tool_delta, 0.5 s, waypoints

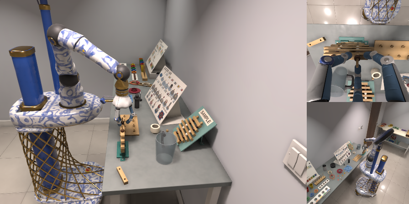R -126 545 853, 0 100 -1, 36 1 93, 34, tips 0 -25 146, 22 12 146, -22 12 147. Base. Camera 701, 2 45 89, 100 -5 0

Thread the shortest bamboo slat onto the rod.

R496492441500500501501t500501500i500500500m500500500
